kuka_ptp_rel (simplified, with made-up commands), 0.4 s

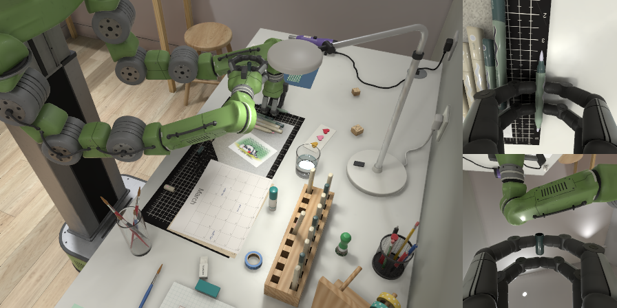R joints -21 22 58 31 119 -102 -127, 511 241 301, -27 96 -2, -96 -27 0, 6, tips 18 -11 130, 18 11 130, -18 6 130, -18 -6 130. L joints 23 7 71 27 49 -132 -65, 542 390 -1, 0 0 -100, 1 100 0, 7, tips 18 12 129, 18 -11 129, -18 -12 129, -18 11 129. Torso joints 530. Base. Camera 887 -674 973, -30 61 -73, 91 41 -4

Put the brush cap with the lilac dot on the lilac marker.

R: PTP_REL {A1 0.02, A2 0.12, A3 -0.07, A4 -0.05, A5 0.01, A6 -0.02, A7 0.01}
R: GRIP(0.0)
L: PTP_REL {A1 1.06, A2 0.67, A3 5.38, A4 -4.60, A5 5.68, A6 -3.72, A7 6.42}
L: GRIP(0.0)
L: SET_thumb({thumb_x -0.1, thumb_y -1.0, thumb_z -0.1})
L: SET_index({index_x 0.0, index_y 0.8, index_z -0.8})
L: SET_middle({middle_x 0.0, middle_y 0.1, middle_z 0.1})
L: SET_ring({ring_x 0.0, ring_y -1.2, ring_z -0.2})
